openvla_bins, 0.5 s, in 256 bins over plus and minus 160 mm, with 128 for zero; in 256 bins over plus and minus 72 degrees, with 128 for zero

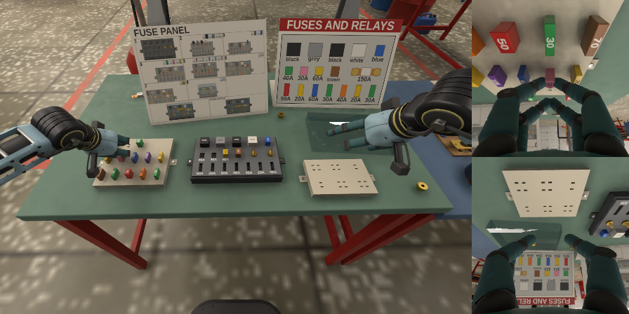R 295 -41 506, -1 14 99, -100 1 -1, 41, tips 18 -29 131, 19 29 131, -19 66 131, -19 -66 131. L -350 -23 637, -2 15 99, -100 1 -2, 7, tips 18 11 130, 19 -12 130, -19 -5 130, -19 4 130. Base. Head 0 52. Camera 541, 0 -62 -78

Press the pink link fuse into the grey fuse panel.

128 128 128 128 128 128 94 128 128 128 128 128 128 128 128 128 128 128 128 169 104 99 128 128 128 0 128 128 128 128 128 128 128 128 128 128 128 129 128 128 128 128 128
